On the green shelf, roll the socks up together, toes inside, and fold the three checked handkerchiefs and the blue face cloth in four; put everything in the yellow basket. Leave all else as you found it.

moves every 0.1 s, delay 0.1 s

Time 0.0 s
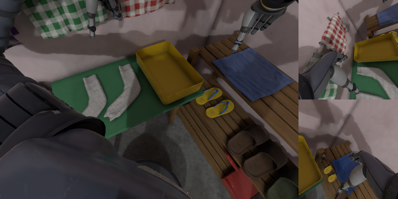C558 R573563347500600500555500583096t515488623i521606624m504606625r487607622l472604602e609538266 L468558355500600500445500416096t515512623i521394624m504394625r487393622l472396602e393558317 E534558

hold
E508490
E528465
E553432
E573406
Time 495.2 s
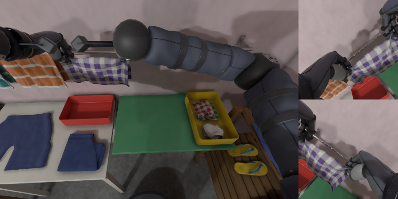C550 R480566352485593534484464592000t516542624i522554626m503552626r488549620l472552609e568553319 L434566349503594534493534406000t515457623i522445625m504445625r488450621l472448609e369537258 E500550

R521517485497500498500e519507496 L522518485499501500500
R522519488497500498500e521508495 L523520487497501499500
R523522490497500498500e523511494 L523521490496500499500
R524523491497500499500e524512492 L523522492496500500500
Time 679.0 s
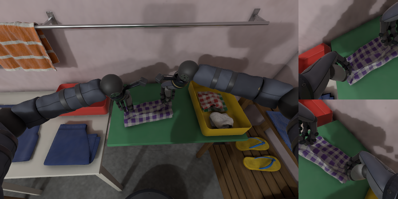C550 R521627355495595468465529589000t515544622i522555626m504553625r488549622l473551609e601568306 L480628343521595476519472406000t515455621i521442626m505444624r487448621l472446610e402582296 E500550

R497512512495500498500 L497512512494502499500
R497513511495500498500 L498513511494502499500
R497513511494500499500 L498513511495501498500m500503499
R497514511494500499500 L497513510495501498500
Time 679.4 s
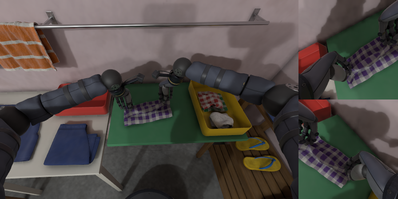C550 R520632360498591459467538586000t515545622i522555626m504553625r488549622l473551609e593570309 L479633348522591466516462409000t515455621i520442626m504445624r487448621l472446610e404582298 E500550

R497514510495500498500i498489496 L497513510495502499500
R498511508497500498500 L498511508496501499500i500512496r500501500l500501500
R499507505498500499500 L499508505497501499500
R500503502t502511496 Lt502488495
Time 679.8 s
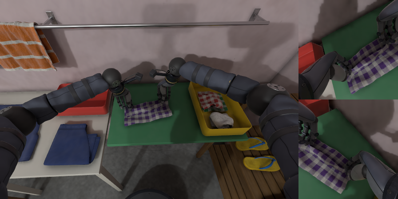C550 R519638364500588452467545583000t515545622i521555626m504553625r488549622l473551609e585572312 L478638352524588459513455412000t515455621i521442626m504445624r487448621l472446610e407584299 E500550

Li499512495
R500500500500500500500 L500500500
Rm501496498l500499500
hold
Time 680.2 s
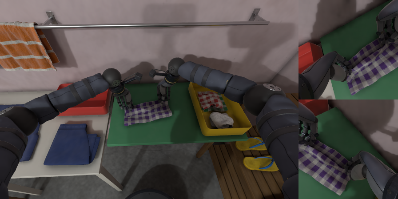C550 R519639365500587451467546582000t515545622i521556626m504553625r488549622l473551609e583573312 L478639353524587458512454412000t516455622i522443626m504445624r487449621l473447610e407584299 E500550

hold
Rm500495498
Lt501490496i499511496
R500499500t501507498i499491497m500497499r500501500l500502500 L500499500t501493497i499510496m500502499
R500499501t500498500i500498498m500501499r500506500l499505500 Lt501494498i499509497
R500498502t500492502i500502499m500504500r500507500l499507500 L500498501t501497500i499507498m500501500r500498500l500498500
R500497502t500491502m500504500r500508500l499507500 L499497502t500505501i499501499m500498500r500494500l500495500
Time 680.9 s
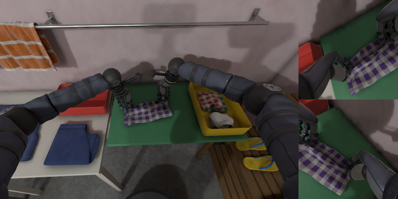C550 R519639365500587451467546582000t515544623i521556626m504554626r488550621l473552609e583573312 L478639353524587458512454412000t515455622i522443626m504445624r487449621l473447610e407584299 E500550

R499497501t500490501i500505500m500506500r500507500l500507500 L499497502t500510502i500497500m500496501r500491500l500493500
R499498501r500506500l500507500 L500498501t500511502i500495500m500496501l499493500
R500498502t500495500i500505500m500505500r500506500l500506500 L500498501t500510502i500493501m500495501r500493500l500494500
R500497502t500496500i500504500m500504500r500505500l500505500 L500497502i500496500m500496500l500495500
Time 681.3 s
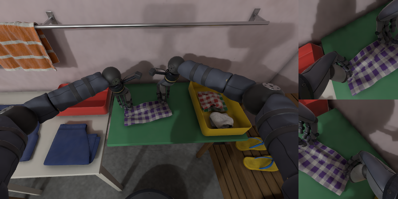C550 R518638366500587451467546582011t515534624i521560625m504560625r488559621l472561609e582572313 L478638354524587458512454412007t515464624i521442625m504441625r487441621l472440610e407584299 E500550

R499497502t500497500i500504500m500504500r500504500l500504500 L500497502t500505500i500496500m500495500r500495500l500494500
R499497502t500496500i500504500m500504500r500504500l500504500 L499497502t500502500m500497500r500498500l500497500
R499496502t500496500i500503500r500503500l500504500 L499497502t500504500i500496500m500496500r500496500l500495500
R499496502t500496500i500504500m500504500r500504500l500504500 L499496502t500503500
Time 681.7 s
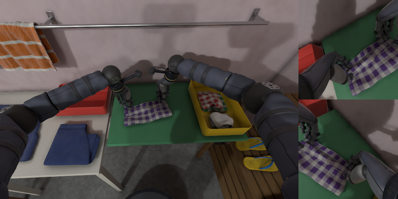C550 R518637367500587451468546582020t515529624i521565625m504565625r488565621l472567609e582572313 L477637355524587458512454412019t515470625i521436625m504436625r487435621l472434610e407583300 E500550

R499496502t500496500i500504500m500504500r500504500l500504500 L500495502t500505500i500495500m500495500r500495500l500495500
R500495502t500496500l500504500e499494502 L500494503t500503500i500497500m500497500r500497500l500498500
R500492502502500501500m500502500r500502500l500502500 L499492503502499501500t500503500i500497500m500497500r500497500l500497500
R500489502504501501500i500502500m500502500r500502500l500502500 L499490502504499501500t500503500i500497500m500498500r500498500l500497500
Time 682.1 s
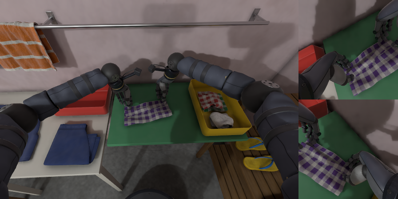C550 R518635367500587451467546582030t514525624i521569625m504569625r488570621l472572609e581570314 L477635356524587458512454412028t515475625i521432625m504431625r487431621l473429610e408582300 E500550

R500488501505501501500 L500488501505499501500i500498500m500498500
R500488501505501501500t501498500i500502500m500502500r500502500l500502500 L500487501505499501500t500502500i500498500m500498500r500498500
R500487502505501501500m500501500r500501500l500501500 L499487501505499501500
R499487502504501502500m500501500r500501500l500501500 L499488501505499501500t500501500i500499500m500499500l500499500
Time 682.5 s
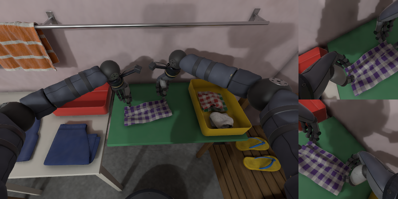C550 R518630369498590457468540586033t515523624i521571625m504571625r488572621l472574609e585568313 L477630357523591464514461409033t515477625i521429625m504429625r487429621l473426610e406580300 E500550

R499490501504500502500 L500490501504500501500
R500493501503500501500 L500493501502500501500
R500496500 L500496501
hold
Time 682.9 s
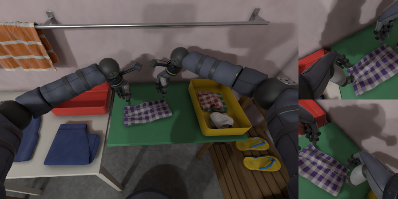C550 R517625370496593463467534588035t515522624i521572625m504572625r488573622l472575609e587566312 L477626358522593470515466407035t515478625i521428625m504428625r487428621l473425610e405579300 E500550

hold
hold
R501503497503500500500t500502500i500499500m500499500r500499500l500499500 L501502496503500501500t500499500i500501500m500501500r500501500l500501500
R503505494506500500500t500507499i500497500m500498500r500496500l500496500 L503505492506500502500t500497500i500504500m500503500r500503500l500503500e496500497
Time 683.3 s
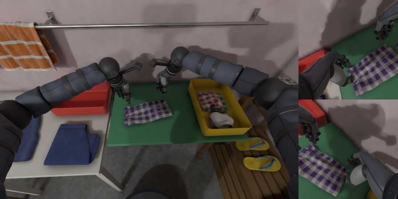C550 R517625369496593463468533589035t515522624i521572625m504572625r488573622l472575609e588566312 L477625358521593470516467407035t515478625i521428625m504428625r487428621l473425610e405579300 E500550

R504507491508500501500t500501500i500501500m501500500 L505507488508500503500t501494499i500503500m500502500l500504500
R504508489511500502500t500505500i500498500m500498500r500495500l500495500 L507508486510500504500t500496500i500503500m500503500l500502500
R505509488512500502500t500500501i500498500m500497500r500497500 L508509485511500504500t500497500m500501500r500504500l500504500
R505510488512500502500t500503500i500496500m500495500r500495500l500496500 L507510485511500504500t500492498i500505499m500503499r500506500l500505500
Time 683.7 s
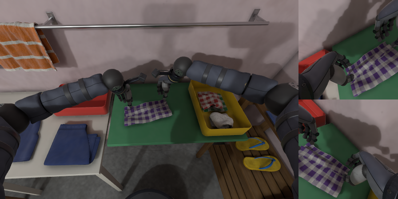C550 R519629366494597477467520592029t515526624i521570625m504571625r488568622l472570609e595568309 L479629353516597483517480403027t515473624i521432625m504431625r487431621l473429610e404580299 E500550

R504510488512500502500t500503500i500496500m500495500r500497500l500497500 L507510485511500504500t500499500i500502500m500502500
R503510488511500502500t500504500i500496500m500495500r500496500l500496500e516507488 L507510485511500504500t500496499i500503499m500502499r500504500l500504500
R503510490510500501500i500496500m500495500 L506510487510501504500t500501501i500501500m500502500
R503510492508500501500t499503500i500496500 L504509490508500503500t500498500i500504500m500505500
